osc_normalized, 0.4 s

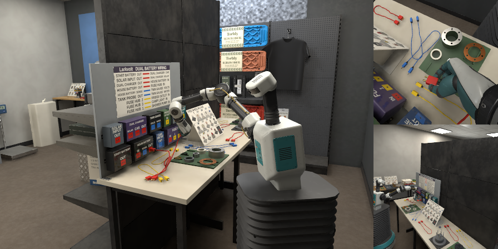R 443 -582 1003, 28 -63 -73, -85 19 -50, 10, tips 17 30 124, 16 64 126, 7 45 63, -10 43 56, -22 41 51. Base. Camera 490 1191 1453, -4 -98 -21, -100 5 -2

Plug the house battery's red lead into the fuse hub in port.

[0.123, -0.316, -0.062, -0.132, 0.140, 0.571, 1.00, -0.008, 0.004, -0.005, 0.000, 0.000, 0.000, 0.000, 0.000, 0.000, 0.000, 0.000, 0.000, 0.000, 0.000, 0.000, 0.000, 0.000, 0.000]
